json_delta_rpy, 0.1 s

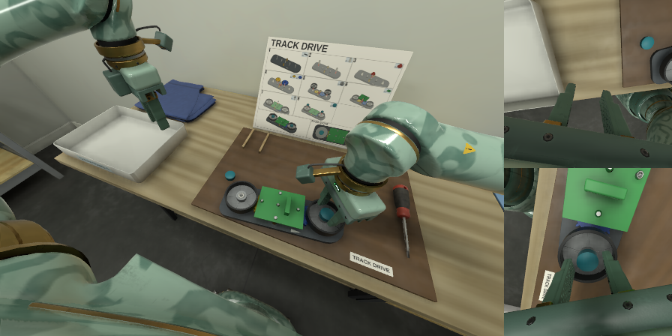R 387 -73 74, 0 0 -100, 85 53 0, 40. L 408 351 192, 0 0 -100, -39 -92 0, 35. Base. Camera 176 28 425, 59 23 -78, 36 -93 0

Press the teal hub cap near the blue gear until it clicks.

{"right": {"position": {"x": -0.3, "y": -0.2, "z": -1.5}}}
